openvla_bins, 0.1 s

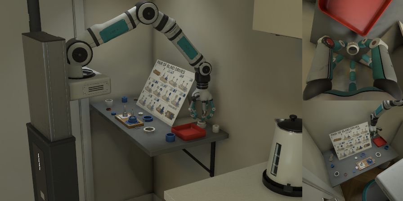R 258 78 2107, 0 95 30, -9 -30 95, 56, tips 0 -36 146, 34 -11 147, 21 29 147, -21 29 146, -34 -11 147. Base. Camera 792, -1 -95 -31

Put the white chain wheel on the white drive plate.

129 129 129 129 126 129 90 128 128 128 128 128 128 128 128 128 128 128 128 128 128 128 128 128 128
